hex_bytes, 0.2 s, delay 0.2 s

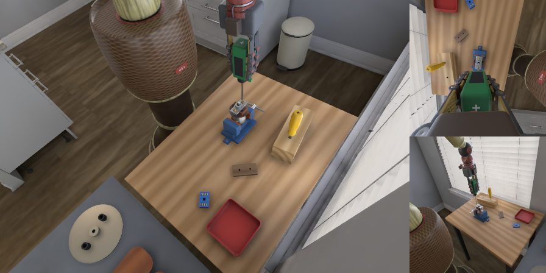R 48 458 524, 2 100 -1, -84 3 54, 41. Camera 737, -11 83 54, 99 13 0

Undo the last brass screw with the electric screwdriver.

7FA80183D800800800C24
